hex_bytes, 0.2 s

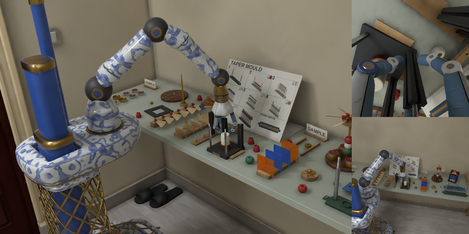R 144 829 1615, 4 100 4, 75 -6 66, 27, tips 0 -20 146, 19 11 147, -19 11 147. Base. Camera 891, -3 42 91, 100 8 0

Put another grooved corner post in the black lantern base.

800800800800800800C668007F17FF8008008008077F37FF800800800
